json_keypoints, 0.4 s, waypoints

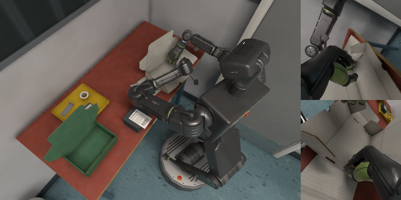R 525 -166 905, 9 -12 -99, -9 99 -13, 0, tips 16 38 124, 21 52 125, 4 51 125, -13 50 121, -27 48 109. L 396 -86 1007, 49 6 -87, -15 99 -1, 30, tips 15 -24 124, 21 -69 126, 4 -69 125, -13 -70 122, -27 -72 109. Base. Camera -99 580 1969, 39 -33 -86, -61 -79 3
{"right": {"points": [514.1, -151.0, 1023.4, 526.3, -175.6, 906.1, 524.4, -155.9, 903.5], "thumb": [15.6, 38.2, 124.2], "index": [21.4, 52.4, 125.5], "middle": [4.0, 51.0, 125.1], "ring": [-12.7, 49.6, 121.4], "little": [-27.3, 48.5, 108.7]}, "left": {"points": [337.0, -94.1, 1111.2, 392.0, -61.8, 1006.5, 399.4, -111.0, 1007.0], "thumb": [14.9, -24.5, 124.2], "index": [20.9, -69.5, 125.6], "middle": [4.2, -69.1, 125.3], "ring": [-12.6, -69.7, 121.6], "little": [-27.1, -72.1, 109.0]}, "base": [0.0, 0.0, 0.000]}

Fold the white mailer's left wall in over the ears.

{"right": {"points": [514.8, -151.7, 1012.4, 526.4, -176.8, 895.2, 524.5, -157.0, 892.4], "thumb": [15.4, 50.4, 120.1], "index": [21.0, 48.1, 123.9], "middle": [4.2, 47.9, 123.9], "ring": [-12.6, 48.8, 121.0], "little": [-27.3, 48.4, 108.7]}, "left": {"points": [337.4, 3.9, 1120.2, 384.0, 35.1, 1011.2, 391.4, -14.4, 1011.7], "thumb": [14.8, -24.6, 124.2], "index": [21.0, -69.7, 125.5], "middle": [3.9, -68.7, 125.2], "ring": [-12.6, -70.1, 121.9], "little": [-27.0, -72.1, 108.9]}, "base": [-0.1, -0.2, 0.000]}
